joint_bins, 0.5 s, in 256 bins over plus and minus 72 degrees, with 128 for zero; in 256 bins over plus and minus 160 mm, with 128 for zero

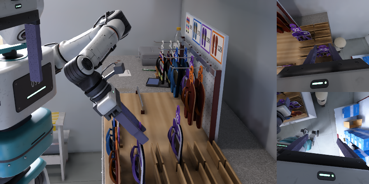R joints -2 140 39 86 -35 115 -151, 311 -312 1345, 0 0 -100, 0 -100 0, 128. L joints 121 2 -101 101 -97 94 118, 478 0 1109, 60 24 -76, 37 -93 0, 49. Torso joints 392. Base. Camera 702 -836 1572, -25 90 -36, 96 28 1

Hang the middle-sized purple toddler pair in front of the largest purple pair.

128 128 128 128 128 128 128 255 133 129 133 124 133 132 121 89 128 128 128 128
